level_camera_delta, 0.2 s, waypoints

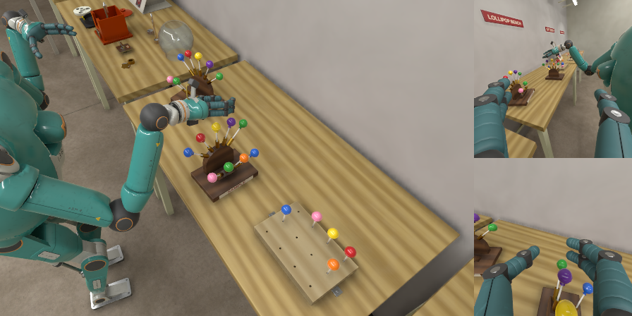R -41 600 743, 71 30 64, 70 -22 -68, 41, tips 0 -30 145, 12 29 146, -12 28 146. L -644 575 1040, 84 7 -54, -54 18 -82, 126, tips 0 75 145, 12 -74 147, -12 -74 147. Base. Camera 1690, 0 76 66, 100 0 0

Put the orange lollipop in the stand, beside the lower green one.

R533495457503514505499t500499500i500500500m500500500 L500500500 B500500500
